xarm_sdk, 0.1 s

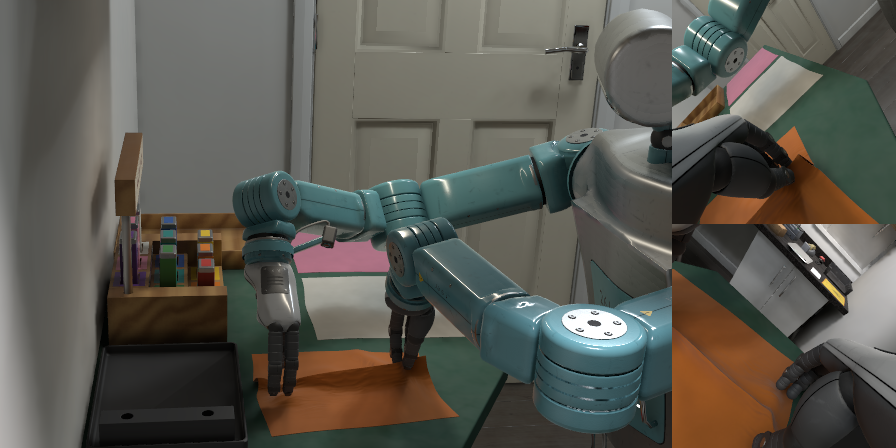R 627 -15 828, 0 0 -100, 7 100 0, 51, tips 15 14 125, 22 80 125, 4 80 125. L 462 -8 832, 0 0 -100, 8 100 0, 0, tips 17 -58 120, 21 -70 125, 4 -63 125. Base. Camera 797 1111 1416, -19 -93 -32, -98 19 4
right.set_servo_cartesian([626.8, -14.8, 828.0, -180.0, 0.0, 175.9])
right.set_gripper_position(454)
right.move_thumb(15.1, 13.9, 124.7)
right.move_index(21.6, 79.9, 125.4)
right.move_middle(3.6, 80.5, 125.4)
left.set_servo_cartesian([461.9, -7.9, 831.9, 180.0, 0.2, 175.7])
left.set_gripper_position(0)
left.move_thumb(16.5, -57.5, 120.3)
left.move_index(21.3, -70.4, 124.8)
left.move_middle(4.2, -62.7, 124.8)
base.move(0.0, 0.0, 0.0)

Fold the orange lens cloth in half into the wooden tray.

right.set_servo_cartesian([627.0, -15.8, 822.5, -179.9, -0.1, 175.9])
right.set_gripper_position(456)
right.move_thumb(15.2, 13.6, 124.7)
right.move_index(21.5, 79.9, 125.4)
right.move_middle(3.7, 80.0, 125.3)
left.set_servo_cartesian([461.9, -8.0, 831.9, 180.0, 0.2, 175.7])
left.move_thumb(16.7, -64.7, 116.8)
left.move_index(20.8, -62.4, 122.8)
left.move_middle(3.8, -58.7, 122.3)
base.move(0.1, 0.0, 0.0)
